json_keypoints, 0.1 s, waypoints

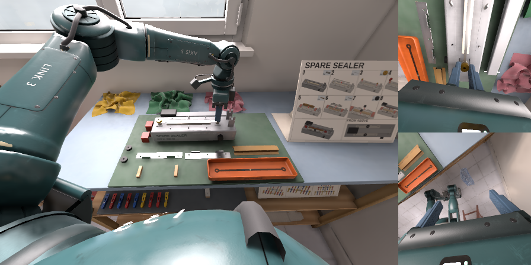R 337 -341 305, 0 1 -100, 0 -100 -1, 110. L 530 87 105, 1 0 -100, 98 18 0, 19. Base. Head 18 45. Camera 107 25 438, 67 22 -71, 31 -95 0
{"right": {"points": [336.8, -341.6, 425.1, 336.7, -275.8, 305.5, 336.7, -405.8, 304.7]}, "left": {"points": [529.4, 87.4, 224.6, 549.1, 90.8, 104.7, 511.0, 83.9, 104.6]}, "base": [0.0, 0.0, 0.000], "head": [0.313, 0.784]}

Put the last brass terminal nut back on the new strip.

{"right": {"points": [336.3, -340.4, 424.9, 336.4, -275.1, 305.1, 336.3, -405.1, 304.7]}, "left": {"points": [529.4, 86.8, 221.6, 539.7, 89.0, 101.7, 520.0, 85.7, 101.6]}, "base": [0.4, -0.4, 0.000], "head": [0.299, 0.773]}
